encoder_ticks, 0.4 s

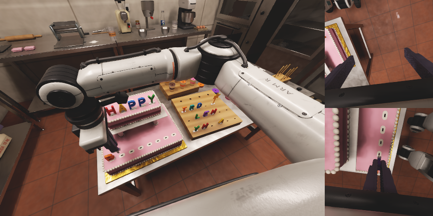R joints 95 -5 -91 91 95 -89 -2, 344 104 174, 0 0 -100, -99 -14 0, 8. L joints 118 73 -92 101 103 -113 30, 392 411 320, 0 1 -100, 0 100 1, 128. Torso joints 386. Base. Head -15 48. Camera 146 -20 554, 65 -17 -74, -26 -97 0
3128,1994,1017,3088,3128,1037,2025,8,3389,2884,1000,3202,3220,767,2393,128,386,0,0,2048,1878,2594

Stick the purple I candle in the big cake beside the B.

3103,2007,996,3105,3100,1061,2029,7,3389,2884,1000,3202,3220,766,2393,128,386,0,0,2048,1876,2594
